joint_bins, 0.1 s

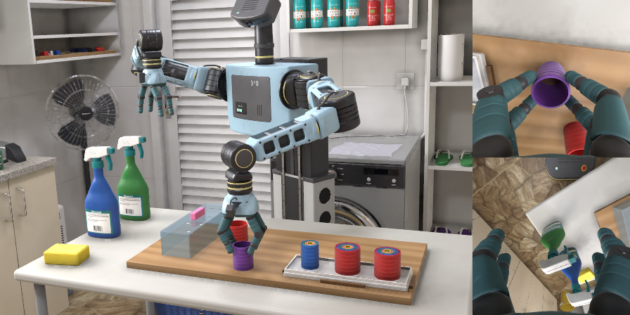R joints 112 52 -83 118 114 -105 -20, 373 -171 1168, 0 0 -100, 0 100 0, 112, tips 19 -66 131, 19 66 131, -19 66 131, -19 -66 131. L joints 81 65 -95 80 -91 76 -40, 503 426 903, 0 0 -100, 58 -82 0, 34, tips 19 24 132, 19 -26 131, -19 -26 132, -19 25 132. Torso joints 735. Base. Camera 1339 1514 1414, -59 -78 -21, -79 61 -4

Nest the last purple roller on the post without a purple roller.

128 128 128 128 128 128 128 255 128 128 128 128 128 128 128 128 128 128 128 128 131 130 130 130 128 133 128 40 128 124 127 128 133 126 128 133 126 128 122 127 128 128 128 128
